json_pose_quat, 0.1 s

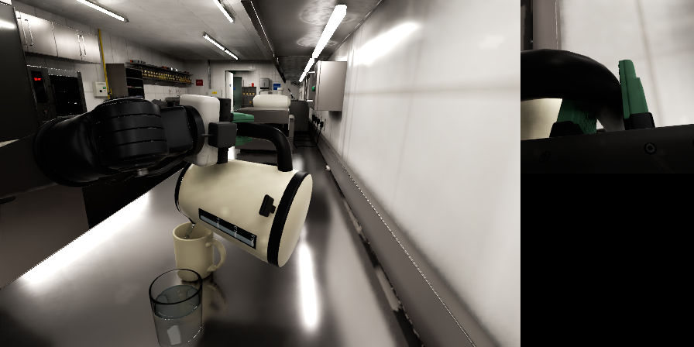R 641 -775 306, 98 21 -3, 5 -6 100, 23. Camera 389 -1144 358, 60 75 -28, 78 -62 2
{"arm": {"position": [0.641, -0.775, 0.306], "rotation": [0.417, 0.470, 0.543, 0.557], "gripper": 0.023}}

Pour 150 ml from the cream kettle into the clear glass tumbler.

{"arm": {"position": [0.640, -0.774, 0.309], "rotation": [0.426, 0.461, 0.547, 0.554], "gripper": 0.000}}
